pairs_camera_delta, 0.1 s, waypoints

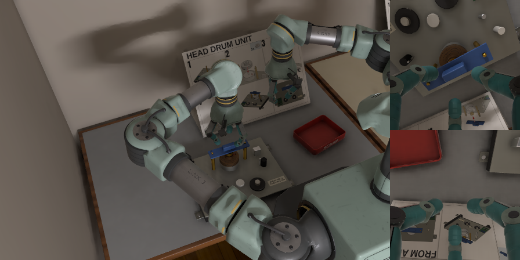R 270 -113 1330, 9 69 72, -99 -3 15, 36, tips 0 -26 146, 22 13 147, -22 13 147. L 98 22 1232, 8 69 72, -94 30 -17, 48, tips 0 32 147, 28 -16 147, -27 -16 146. Base. Camera 1066, -9 -69 -72

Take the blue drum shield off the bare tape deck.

R: position x=+0 y=+0 z=+0 rotation rx=+0.0 ry=-0.4 rz=-0.5 grip=+1 thumb thumb_x=+0 thumb_y=+0 thumb_z=+0 index index_x=+0 index_y=+0 index_z=+0 middle middle_x=+0 middle_y=+0 middle_z=+0 | L: position x=+2 y=+17 z=+21 grip=-1 thumb thumb_x=+0 thumb_y=+0 thumb_z=-1 index index_x=+0 index_y=+0 index_z=+0 middle middle_x=+0 middle_y=+0 middle_z=+1 | base forward=+0 left=+0 turn_left=+0.0
